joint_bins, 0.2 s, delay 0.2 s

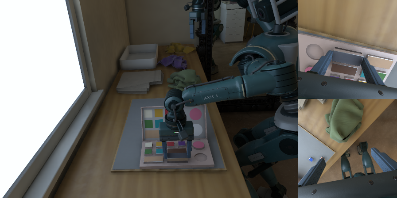R joints 137 5 -106 70 -42 98 -118, 416 16 312, 0 0 -100, 0 -100 0, 110. L joints 63 128 -80 99 104 -77 -83, 138 646 50, -1 0 -100, 80 59 -1, 69. Torso joints 245. Base. Camera -246 1193 605, 60 -66 -45, -77 -64 -8

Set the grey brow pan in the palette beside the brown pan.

128 128 128 128 128 128 128 255 132 127 124 128 125 128 129 153 128 128 128 128
